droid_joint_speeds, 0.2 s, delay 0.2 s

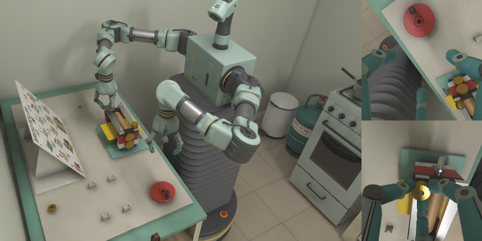R joints 92 39 -92 109 -124 109 58, 470 -178 971, -1 -1 -100, -92 39 0, 20, tips 0 -19 146, 14 9 146, -15 10 146. L joints 98 51 -82 123 -121 123 30, 400 231 1054, 0 0 -100, 100 -1 0, 78, tips 0 47 146, 40 -24 147, -41 -23 147. Torso joints 378. Base. Camera 827 930 1847, -44 -64 -63, -86 50 9

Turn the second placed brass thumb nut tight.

[-0.06, 0.00, 0.08, 0.00, -0.06, 0.08, 0.52, 0.97, 0.000, 0.000, 0.000, -0.006, -0.002, -0.005, 0.000, 0.000, 0.000, 0.00, 0.00, 0.00, 0.00, 0.00, 0.00, 0.00, 0.45, 0.000, 0.000, 0.000, 0.000, 0.000, 0.000, 0.000, 0.000, 0.000, 0.000, 0.000, 0.000, 0.00]
